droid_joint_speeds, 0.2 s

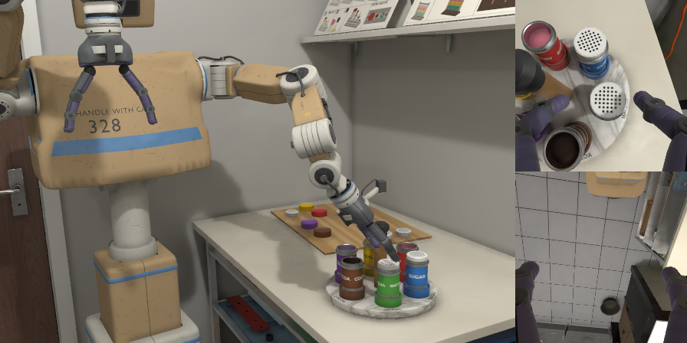R joints 141 -2 -119 71 -84 57 62, 394 -114 469, 0 0 -100, 0 100 0, 126, tips 0 -74 146, 0 74 147. L joints 89 18 -123 58 -77 -15 -60, 501 426 144, 14 55 -82, 97 -25 0, 68, tips 0 43 146, 0 -42 147. Torso joints 620. Base. Camera 1365 -341 568, -86 46 -21, 48 88 -4

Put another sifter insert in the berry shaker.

[-0.02, 0.02, 0.03, 0.03, 0.00, -0.04, 0.03, 0.00, 0.000, 0.000, 0.000, 0.000, 0.000, 0.000, 0.31, 0.35, -0.06, 1.22, -0.32, 0.03, 0.97, 0.46, 0.000, 0.000, 0.000, 0.000, 0.000, 0.000, 0.007, 0.000, 0.000, 0.00]
